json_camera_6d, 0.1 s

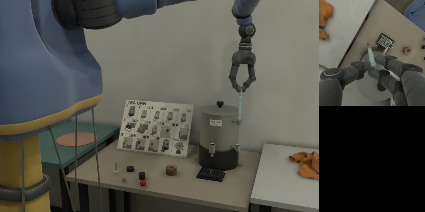R 381 -86 1675, -6 98 20, -99 -3 -15, 0, tips 0 -13 176, 15 13 178, -15 3 175. Base. Camera 779, -1 -97 -26
{"arm": {"position": [0.381, -0.086, 1.675], "rotation": [0.141, 0.206, -0.968, -0.988, -0.032, -0.150], "gripper": 0.000, "thumb": [0.000, -0.013, 0.176], "index": [0.015, 0.013, 0.178], "middle": [-0.015, 0.003, 0.175]}, "base": [0.000, 0.000, 0.000]}

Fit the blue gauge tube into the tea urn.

{"arm": {"position": [0.381, -0.047, 1.684], "rotation": [0.140, 0.204, -0.969, -0.988, -0.033, -0.150], "gripper": 0.000, "thumb": [0.000, -0.006, 0.173], "index": [0.015, 0.003, 0.174], "middle": [-0.015, 0.002, 0.175]}, "base": [0.000, 0.000, -0.001]}
